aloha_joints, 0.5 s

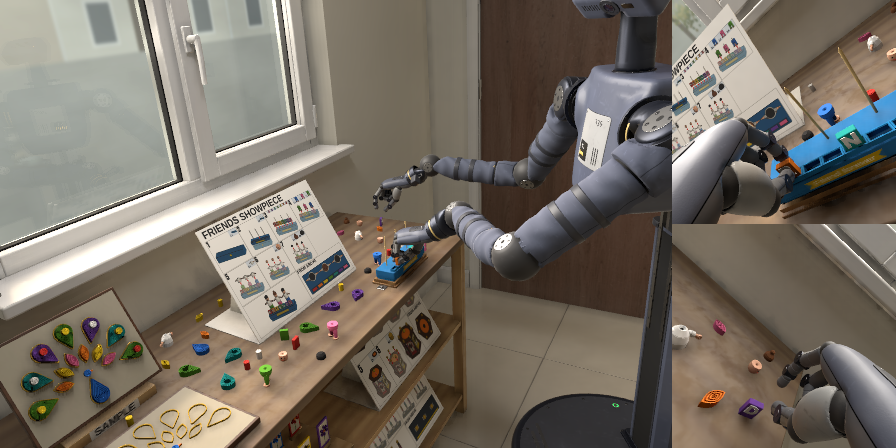R joints 8 39 17 74 39 -40 -7, 563 -610 799, 31 -11 -95, 89 -31 32, 0, tips 16 45 122, 21 76 125, 6 36 72, -9 33 68, -20 34 62. L joints 50 -1 -87 81 -2 -64 73, 530 -178 798, 30 -11 -95, -88 36 -32, 0, tips 18 -52 119, 21 -70 126, 5 -36 73, -9 -33 68, -19 -33 63. Torso joints 685. Base. Camera 577 1147 1443, 9 -93 -36, -99 -5 -10
[0.880, -0.018, -1.510, 1.408, -0.035, -1.109, 1.279, 0.00, 0.018, -0.052, 0.119, 0.021, -0.070, 0.126, 0.005, -0.036, 0.073, -0.009, -0.033, 0.068, -0.019, -0.033, 0.063, 0.142, 0.679, 0.300, 1.288, 0.684, -0.691, -0.114, 0.00, 0.016, 0.045, 0.122, 0.021, 0.076, 0.125, 0.006, 0.036, 0.072, -0.009, 0.033, 0.068, -0.020, 0.034, 0.062, 0.685, 0.000, 0.000, 0.000]

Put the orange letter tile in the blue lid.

[0.879, -0.016, -1.510, 1.408, -0.034, -1.108, 1.278, 0.00, 0.017, -0.045, 0.122, 0.021, -0.077, 0.125, 0.005, -0.036, 0.073, -0.009, -0.033, 0.067, -0.019, -0.033, 0.063, 0.142, 0.679, 0.300, 1.288, 0.683, -0.691, -0.114, 0.00, 0.016, 0.044, 0.122, 0.021, 0.076, 0.125, 0.006, 0.036, 0.073, -0.010, 0.033, 0.067, -0.019, 0.035, 0.062, 0.685, 0.000, 0.000, 0.000]
